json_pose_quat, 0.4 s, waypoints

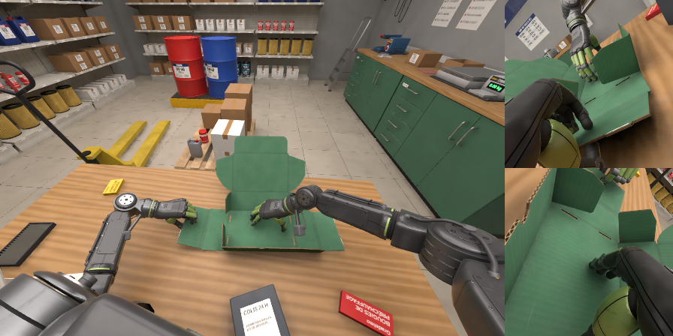R 443 85 815, 1 3 -100, -9 100 3, 96, tips 15 -10 122, 21 105 124, 4 106 125, -13 107 121, -28 104 102. L 354 349 828, 20 -44 -88, -39 79 -48, 8, tips 17 -25 106, 19 -53 108, 6 -43 73, -9 -40 65, -21 -39 59. Base. Head 19 42. Camera 98 28 1420, 70 24 -67, 33 -94 0
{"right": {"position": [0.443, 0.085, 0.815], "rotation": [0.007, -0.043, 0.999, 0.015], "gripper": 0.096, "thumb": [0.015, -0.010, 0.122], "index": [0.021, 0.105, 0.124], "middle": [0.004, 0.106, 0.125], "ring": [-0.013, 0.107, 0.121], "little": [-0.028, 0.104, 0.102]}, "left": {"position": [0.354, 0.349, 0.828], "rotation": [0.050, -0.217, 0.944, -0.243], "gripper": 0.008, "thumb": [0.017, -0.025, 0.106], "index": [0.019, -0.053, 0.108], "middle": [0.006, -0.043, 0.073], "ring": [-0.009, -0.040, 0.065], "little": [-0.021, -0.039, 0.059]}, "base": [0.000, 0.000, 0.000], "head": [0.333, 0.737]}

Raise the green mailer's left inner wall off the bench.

{"right": {"position": [0.440, 0.081, 0.800], "rotation": [0.002, -0.045, 0.999, -0.002], "gripper": 0.086, "thumb": [0.016, -0.008, 0.122], "middle": [0.004, 0.101, 0.127], "ring": [-0.012, 0.107, 0.122], "little": [-0.028, 0.104, 0.103]}, "left": {"position": [0.353, 0.352, 0.826], "rotation": [0.049, -0.217, 0.944, -0.243], "gripper": 0.000, "thumb": [0.019, -0.050, 0.096], "index": [0.024, -0.033, 0.094], "middle": [0.006, -0.043, 0.068], "ring": [-0.009, -0.040, 0.061], "little": [-0.020, -0.040, 0.056]}}
